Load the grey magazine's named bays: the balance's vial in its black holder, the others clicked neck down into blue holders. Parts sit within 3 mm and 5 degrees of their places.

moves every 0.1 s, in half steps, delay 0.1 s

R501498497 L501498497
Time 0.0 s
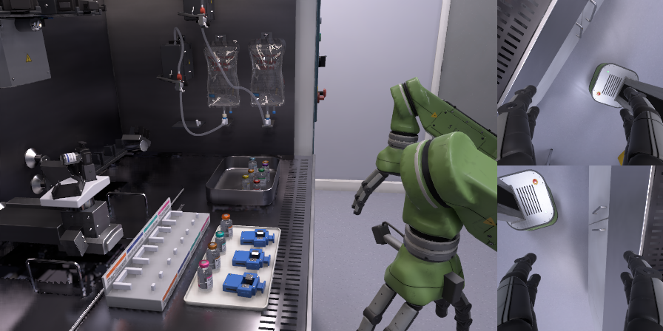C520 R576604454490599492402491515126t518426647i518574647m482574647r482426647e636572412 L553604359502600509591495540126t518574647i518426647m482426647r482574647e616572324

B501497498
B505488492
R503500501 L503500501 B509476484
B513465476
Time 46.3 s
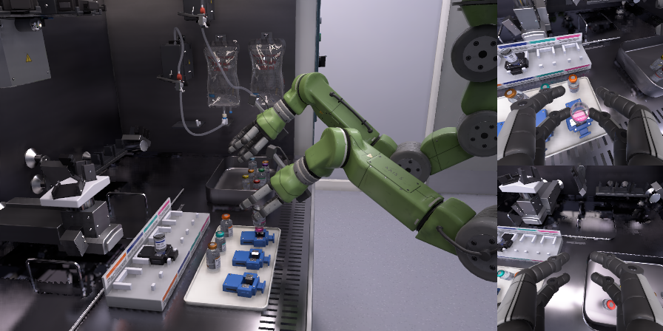C520 R489583507424565502503500600030t518477647i518523647m482525647r482475647e595586478 L500602459432565535546500589045t518531646i518470647m482480646r482519646e592583382

L503508498
L501508497500500500500
L501508497
L502508499
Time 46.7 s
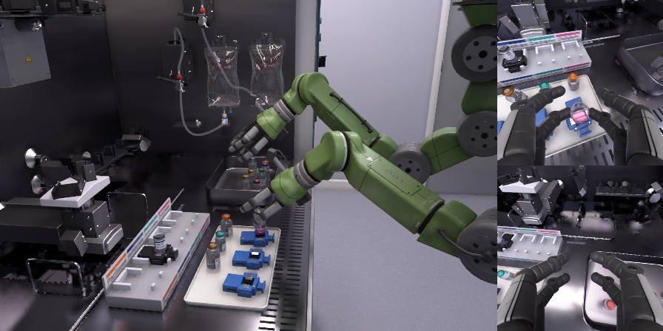C520 R489583507424565502503500600030t518477647i518523647m482525647r482475647e595586478 L500604459433565536546499589045t518531646i518470647m482480646r482519646e592583382

L502510499
L502510499
L503510498
L503508498
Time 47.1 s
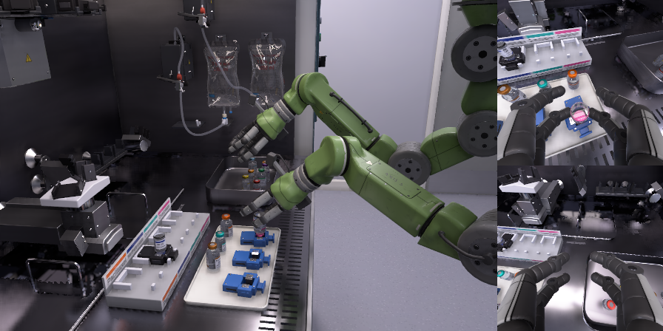C520 R489583507424565502503500600030t518477647i518523647m482525647r482475647e595586478 L500606459433565536546499589045t518531646i518470647m482480646r482519646e593584381

L501508497
L501510497
L503512498
hold
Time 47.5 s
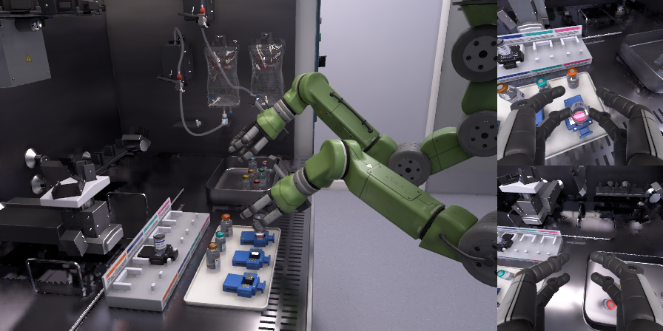C520 R489583507424565502503500600030t518477647i518523647m482525647r482475647e595586478 L500608459433565536546499589045t518531646i518470647m482481645r482519645e593584381

hold
L501502497
L501494497
L502478499
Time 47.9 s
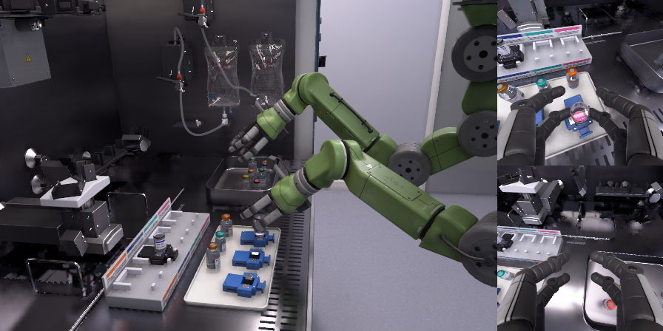C520 R489583507424565502503500600030t518477647i518523647m482525647r482475647e595586478 L500608459433565536546499589045t518531646i518470647m482481645r482519645e593584381

L502458499501500502500
L502434499
L498418501
L477422512500502500500
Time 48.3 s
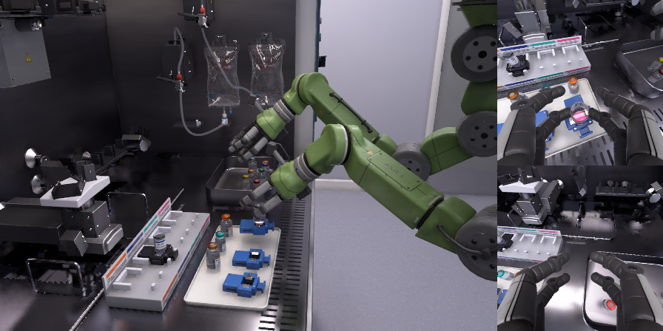C520 R489583507424565502503500600030t518477647i518523647m482525647r482475647e595586478 L500597459432564536547499589045t518531646i518470647m482481645r482519645e592582382

L451440527500504500500
L424466541500508500500
L408488549500510500500
L404500547500508500500
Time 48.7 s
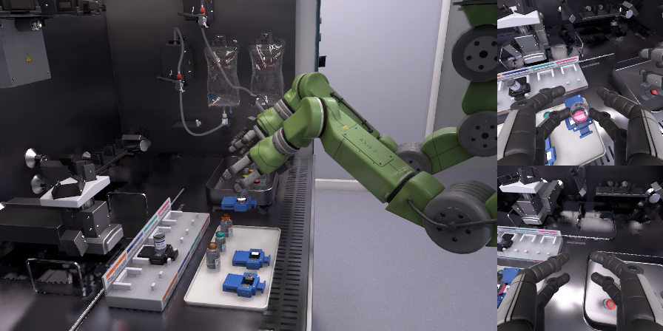C520 R489583507424565502503500600030t518477647i518523647m482525647r482475647e595586478 L487587466434565538550500587045t518531646i518470647m482481645r482519645e582576391

L406502539503506501500
L410502526
L416504518501502502500
L425512512
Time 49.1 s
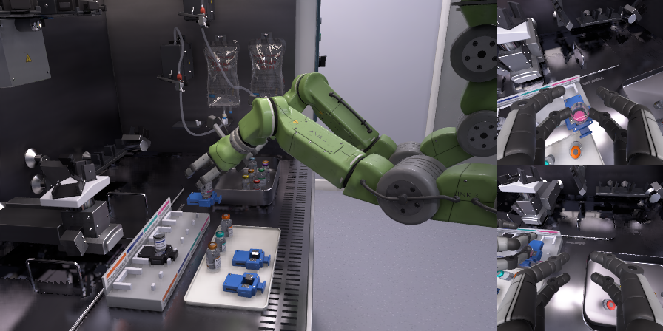C520 R489583507424565502503500600030t518477647i518523647m482525647r482475647e595586478 L466588474436565541553499585045t518531646i518470647m482481645r482519645e566568401

L435520510
L460530504
L486534500
L500530496
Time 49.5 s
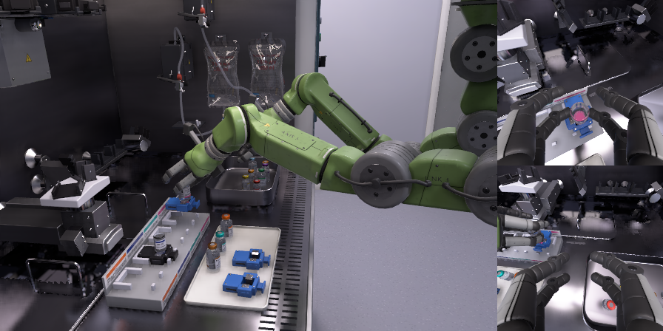C520 R489584507424565502503500600030t518477647i518523647m482525647r482475647e595586478 L454594477436565541553500584045t518531646i518470647m482481645r482519645e556562405

L504518495
L505508497
hold
L502500499
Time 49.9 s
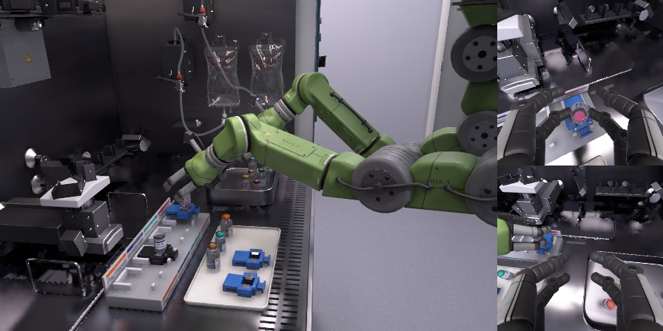C520 R489583507424565502503500600030t518477647i518523647m482525647r482475647e595586478 L454597476436565541553500585045t518531646i518470647m482481645r482519645e556564405

hold
hold
hold
L502498496
L502500496501502502500
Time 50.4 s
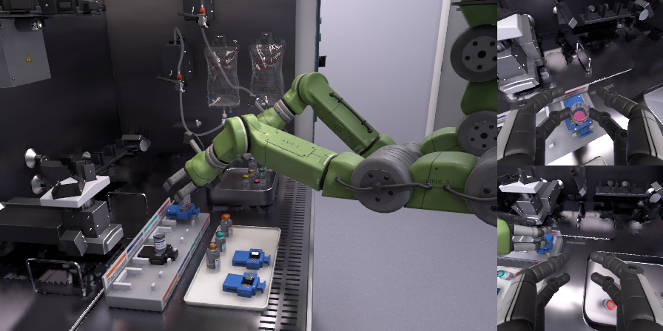C520 R489583507424565502503500600030t518477647i518523647m482525647r482475647e595586478 L454597476436565541553500585045t518531646i518470647m482481645r482519645e556564405

L502504496
L501508497
L501510497
L502514496
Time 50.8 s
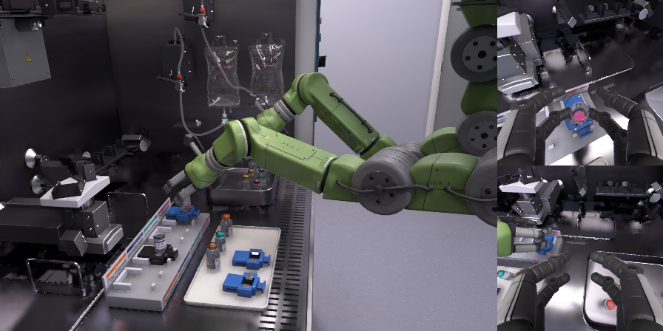C520 R489583507424565502503500600030t518477647i518523647m482525647r482475647e595586478 L454599476436564542554500584045t518531646i518470647m482481645r482519645e556565404

L502514496
L502510499
L502504499
hold
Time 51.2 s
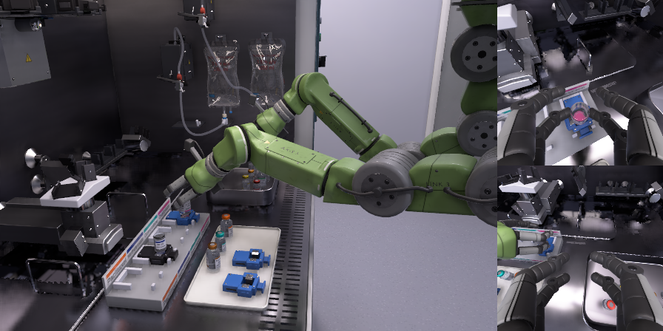C520 R489583507424565502503500600030t518477647i518523647m482525647r482475647e595586478 L454602476435564542554500584045t518531646i518470647m482481645r482519645e556566404

hold
Rm500498500r500502500 Lm500509497r500490497
L502500496m500501500r500499500
L502498496t500501500i500499500m500499500r500501500
L502496496t500502500i500498500m500499500r500501500
L505484497t500503500i500497500m500498500r500502500
L511466495t500502500i500498500
L520442490503500501500t500499500i500499500
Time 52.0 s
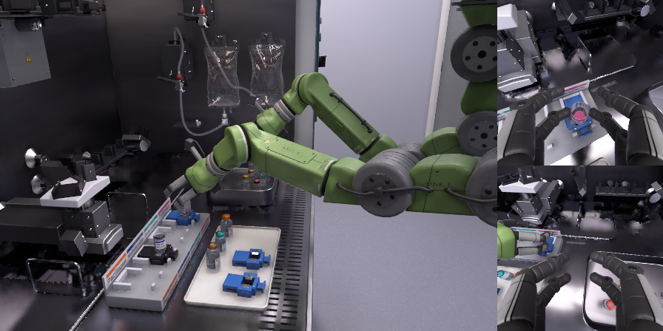C520 R489583507424565502503500600030t518477647i518523647m482523647r482477646e595586478 L454601476436564542554500584048t518532646i518468647m482478646r482522646e557566404

L527430478506498498500t500498500i500501500
L529440446518492491500m500496500r500504500
R503498493 L528462411530488483500m500492500r500508500
R499502477 L526484388538484481500
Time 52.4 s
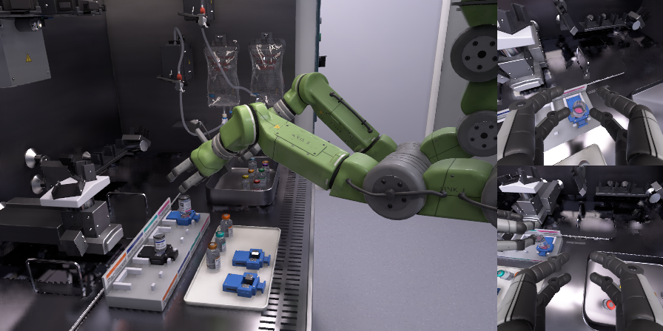C520 R489583507424565502502500600030t518477647i518523647m482523647r482477646e595586478 L459588471436563544552493585047t518532646i518468647m482476646r482524646e561566399

R497508454500498500500 L525494380541482479500m500495501
R495518425e505502490 L524498378543482478500e544538427
R493526403500498500500e519514467 L524498381544482479500
R491528389501498502500e521514465 L524498381544482479500
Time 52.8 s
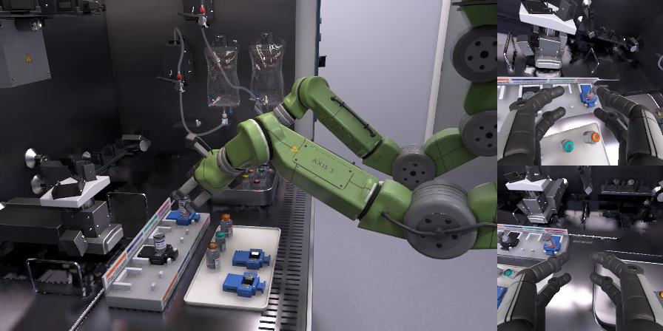C520 R489585500424565501502500600030t518477647i518523647m482523647r482477646e597587474 L464586449438558553540465585047t518531646i518468647m482469646r482530646e571574383

R492528387500496500500e517512468 L524498381541482479500r500501501
R492528387500496500500e511510472 L525498382541482479500
R491530389500496500500e507510474 L523500388539484480500
R491530389e502508477 L518500413531488485500
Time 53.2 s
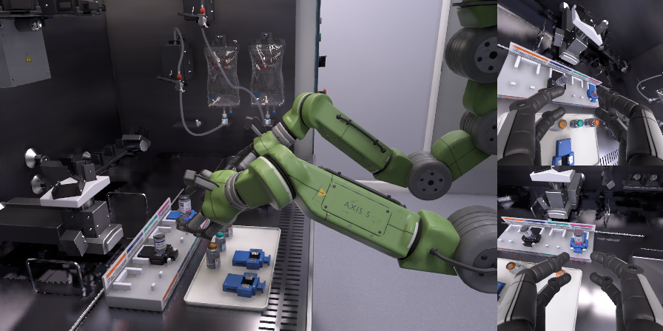C520 R487591476424565500500500600030t518477647i518523647m482523647r482477646e601589467 L470585424439549562521435573047t518531646i518468647m482469647r482531647e582579372

R493526396498496501500e496506479 L511500443522490490500e511502491
R494520421 L506500472
R497512447 L505498492503498498500
R500506474
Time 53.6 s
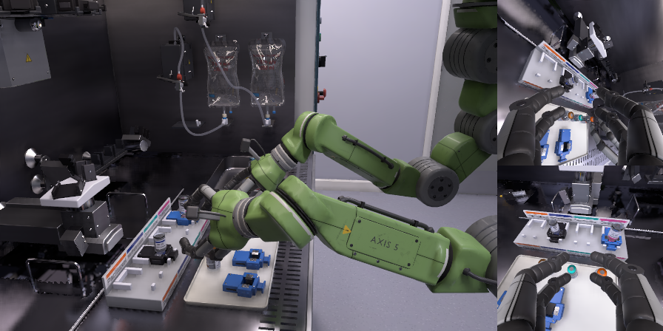C520 R485598453424565498498500600030t518477647i518523647m482523647r482477646e601591463 L473585407437541566508419558047t518531646i518468647m482469647r482532647e587580368

hold
hold
hold
hold
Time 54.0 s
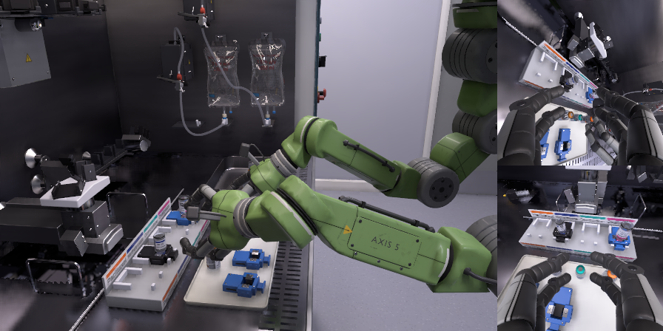C520 R484599448424565498497500600030t518477647i518523647m482523647r482477646e601591462 L473585407437542566508419558047t518531646i518468647m482469647r482532647e587580368

hold
R500506500
R496514500
R491524501500502500500
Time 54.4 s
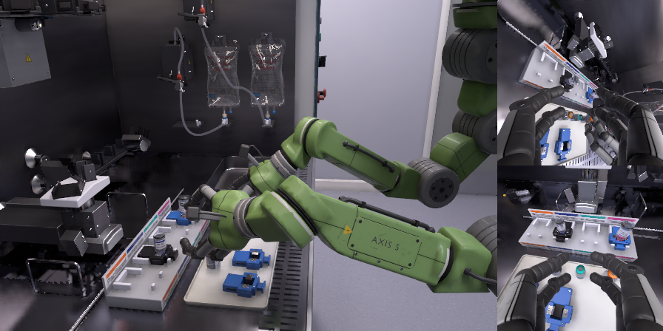C520 R484600448424565498497500600030t518477647i518523647m482523647r482477646e601591462 L473585407437542566508419558047t518531646i518468647m482469647r482532647e587580368

R488530500500504500500
R487530499500504500500
R486526500500504500500
R486524500
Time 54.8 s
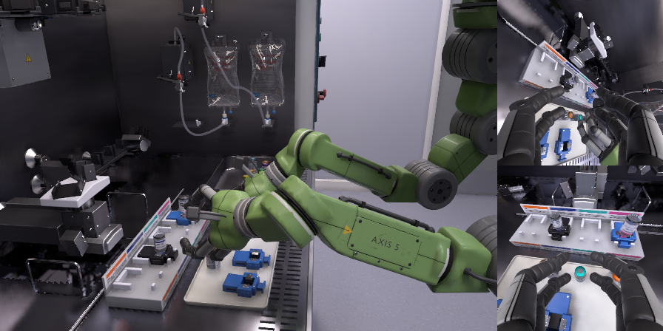C520 R481606448424565500500500600030t518477647i518523647m482523647r482477646e600592462 L473585407437542566508419558047t518531646i518468647m482469647r482532647e587580368

R488518500
R491512501
R496508500
R498502501
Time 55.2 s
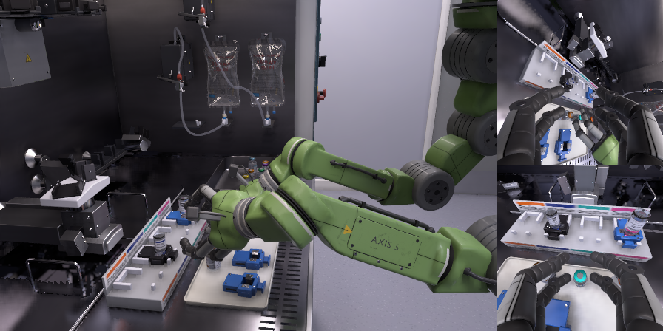C520 R478610447424565500500500600030t518477647i518523647m482523647r482477646e598592461 L473585407437542566508419558047t518531646i518468647m482469647r482532647e587580368

hold
hold
Rm500490500r500510500
Rm500482495r500517495
Rm500482494r500518494
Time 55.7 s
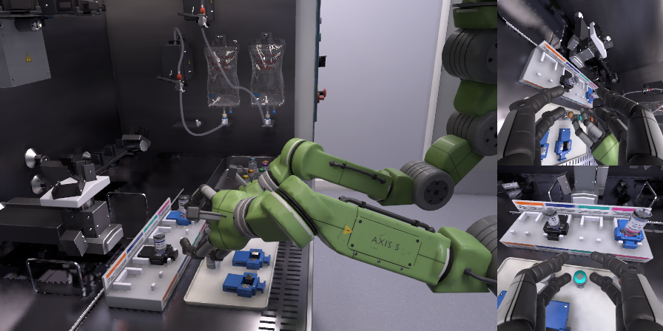C520 R477611448424565500500500600030t518477647i518523647m482521647r482479647e598592461 L473585407437542566508419558047t518531646i518468647m482469647r482532647e587580368

Rm500481492r500519492
Rm500481492r500519492
hold
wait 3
R503484501497500499500 L503498501504500500500i500501499m500502499r500498499
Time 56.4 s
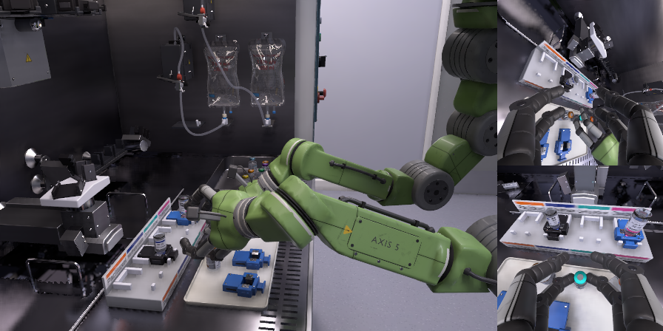C520 R477611448424565500500500600030t518477647i518523647m482515646r482485646e598592461 L473585407437542566508419558047t518531646i518468647m482469647r482532647e587580368

R503464501491502501500 L501500502508500497500t500492498i500512497m500513497r500487497
R501440502482504502500 L503500505511498495500t500498500i500502500m500502500r500497500
R501426502472504501500 L504498507516496495500t500494499i500508499m500508499r500492499
R502434503461504501500 L504498507518498495500t500501501i500497501m500496501r500504501
